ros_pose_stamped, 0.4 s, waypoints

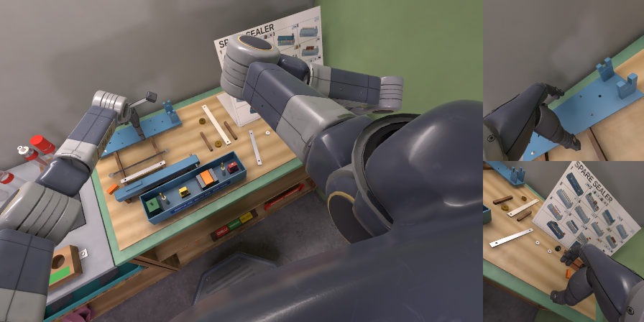R 363 -461 136, 0 0 -100, 100 0 0, 62, tips 15 8 124, 24 85 125, 7 85 125, -10 40 66, -22 38 59. L 714 33 55, -1 0 -100, -100 1 1, 96, tips 16 9 124, 24 -103 125, 6 -103 125, -10 -40 66, -22 -39 60. Base. Head -30 60. Camera 93 -35 683, 43 -25 -87, -50 -87 0
right_pose: {position: {x: 0.3633, y: -0.4613, z: 0.1356}, orientation: {x: 0.707, y: 0.707, z: 0.000, w: 0.001}}
right_gripper: {position: 0.0624}
right_thumb: {thumb_x: 0.0149, thumb_y: 0.0078, thumb_z: 0.1244}
right_index: {index_x: 0.0238, index_y: 0.0853, index_z: 0.1251}
right_middle: {middle_x: 0.0067, middle_y: 0.0851, middle_z: 0.1250}
right_ring: {ring_x: -0.0098, ring_y: 0.0405, ring_z: 0.0660}
right_little: {little_x: -0.0215, little_y: 0.0384, little_z: 0.0591}
left_pose: {position: {x: 0.7142, y: 0.0331, z: 0.0553}, orientation: {x: 0.702, y: -0.712, z: -0.003, w: 0.005}}
left_gripper: {position: 0.0960}
left_thumb: {thumb_x: 0.0156, thumb_y: 0.0092, thumb_z: 0.1239}
left_index: {index_x: 0.0236, index_y: -0.1034, index_z: 0.1251}
left_middle: {middle_x: 0.0063, middle_y: -0.1035, middle_z: 0.1252}
left_ring: {ring_x: -0.0103, ring_y: -0.0400, ring_z: 0.0657}
left_little: {little_x: -0.0217, little_y: -0.0387, little_z: 0.0600}
base: {forward: 0.0000, left: 0.0000, turn_left: 0.000}
head: {pan: -0.524, tilt: 1.046}

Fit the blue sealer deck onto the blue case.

right_pose: {position: {x: 0.3629, y: -0.4610, z: 0.1358}, orientation: {x: 0.707, y: 0.707, z: 0.001, w: 0.002}}
right_gripper: {position: 0.0625}
right_thumb: {thumb_x: 0.0148, thumb_y: 0.0080, thumb_z: 0.1244}
right_index: {index_x: 0.0238, index_y: 0.0861, index_z: 0.1252}
right_middle: {middle_x: 0.0067, middle_y: 0.0860, middle_z: 0.1250}
right_ring: {ring_x: -0.0099, ring_y: 0.0407, ring_z: 0.0659}
right_little: {little_x: -0.0207, little_y: 0.0386, little_z: 0.0597}
left_pose: {position: {x: 0.7178, y: 0.0335, z: 0.0523}, orientation: {x: 0.708, y: -0.706, z: 0.000, w: 0.000}}
left_thumb: {thumb_x: 0.0155, thumb_y: 0.0091, thumb_z: 0.1239}
left_index: {index_x: 0.0236, index_y: -0.1034, index_z: 0.1253}
left_middle: {middle_x: 0.0063, middle_y: -0.1033, middle_z: 0.1252}
left_little: {little_x: -0.0214, little_y: -0.0387, little_z: 0.0601}
base: {forward: 0.0000, left: -0.0002, turn_left: 0.000}
